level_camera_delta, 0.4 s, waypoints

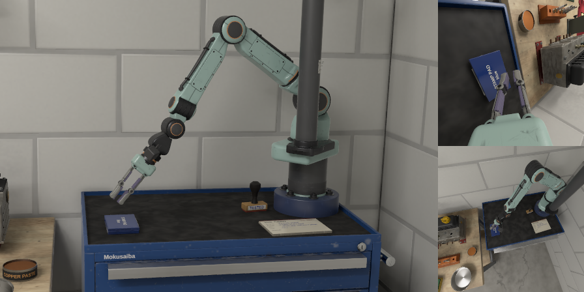R -219 445 1652, -59 76 -28, -75 -64 -17, 11. Camera 526, 1 19 98, 100 -3 0

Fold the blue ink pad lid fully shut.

R509448505500500500578
